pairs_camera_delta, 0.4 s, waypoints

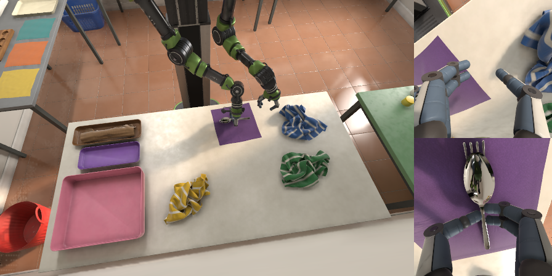R 164 -114 1221, -2 35 93, -12 -93 35, 3, tips 0 -10 128, 12 10 130, -12 10 130. L 356 -188 1174, 1 44 90, 90 39 -20, 46, tips 0 32 146, 12 -31 147, -12 -31 147. Base. Camera 1057, -1 -44 -90

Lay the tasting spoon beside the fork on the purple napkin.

R: grip=+4 thumb thumb_x=+0 thumb_y=-2 thumb_z=+0 index index_x=+0 index_y=+2 index_z=+0 middle middle_x=+0 middle_y=+1 middle_z=+0 | L: position x=+0 y=+0 z=+0 grip=+1 thumb thumb_x=+0 thumb_y=-1 thumb_z=+0 index index_x=+0 index_y=+1 index_z=+0 middle middle_x=+0 middle_y=+0 middle_z=+0 | base forward=+0 left=+0 turn_left=+0.0
